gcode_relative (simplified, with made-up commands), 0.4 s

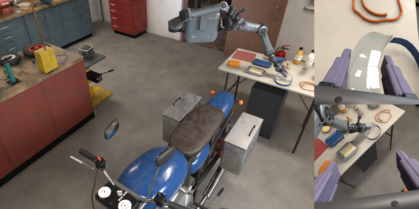R 280 312 635, -17 74 -65, 97 22 0, 94. L 145 887 61, 45 64 -62, 82 -57 0, 51. Base. Camera 2360 -536 1466, -79 4 -61, 6 100 -1

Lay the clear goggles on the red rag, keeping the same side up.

T2 G91 G1 X-6.5 Y-2.0 Z34.3 A-0.2 B0.0 C1.4 S46.2
